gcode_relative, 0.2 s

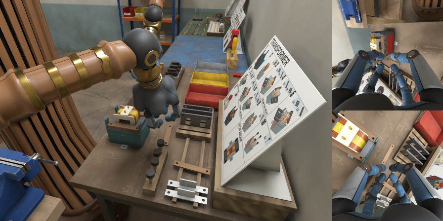R 606 -88 154, 0 42 -91, 100 -5 -2, 21, tips 0 -20 179, 20 0 179, 0 20 179, -20 0 179. L 447 104 185, 6 -71 -71, -75 44 -50, 35, tips 0 27 179, 28 0 179, 0 -28 179, -27 0 179. Base. Camera 788 -573 542, -27 77 -58, 95 32 0

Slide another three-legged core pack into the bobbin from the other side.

T1 G91 G1 X19.9 Y20.9 Z-4.9 A-3.1 B2.5 C-7.0 S21.7
T2 G91 G1 X0.0 Y0.0 Z0.0 A0.0 B0.0 C0.0 S35.3
